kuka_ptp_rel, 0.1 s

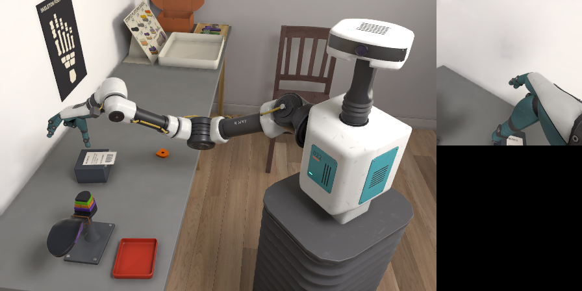R joints 42 47 84 23 -74 30, 578 -590 280, 31 -6 -95, 76 -58 29, 96, tips 15 -12 123, 23 106 124, 6 106 125, -10 40 66, -22 39 60. Torso joints 331. Base. Camera 688 455 979, -43 -67 -60, -85 53 2

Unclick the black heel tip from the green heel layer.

PTP_REL {A1 1.34, A2 -2.78, A3 -1.36, A4 -2.70, A5 -2.19, A6 -0.55}
